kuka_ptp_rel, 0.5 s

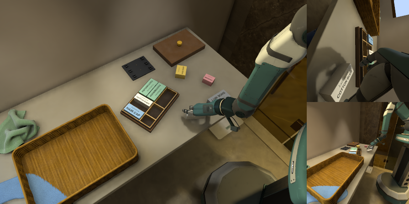R joints 5 42 138 -49 -47, 500 -50 880, 29 -47 -83, 85 52 1, 72, tips 15 -13 123, 15 105 123, 6 43 74. Torso joints 706. Base. Camera 433 478 1704, 26 -48 -84, -88 -48 0

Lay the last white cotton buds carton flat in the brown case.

PTP_REL {A1 0.05, A2 1.00, A3 -0.45, A4 -0.38, A5 -0.64}
GRIP(71.7)
